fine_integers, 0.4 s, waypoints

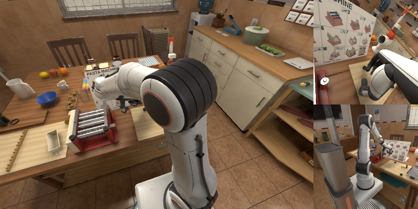R 593 123 127, 0 1 -100, 66 -75 -1, 16, tips 24 40 155, 24 93 157, 9 62 105, -14 57 94, -31 55 84. Base. Head -18 46. Camera 18 133 725, 66 -21 -72, -30 -95 0
59324,12313,12744,-29310,-11080,11,1575,2430,4046,15481,2415,9321,15685,901,6181,10524,-1384,5714,9351,-3058,5520,8432,0,0,0,-3082,8002

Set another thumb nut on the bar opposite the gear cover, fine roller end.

63906,1707,4319,-28315,-13541,-128,1578,2444,4050,15481,2403,9298,15681,896,6198,10555,-1393,5773,9367,-3031,5516,8425,-8,18,1,-3063,8005
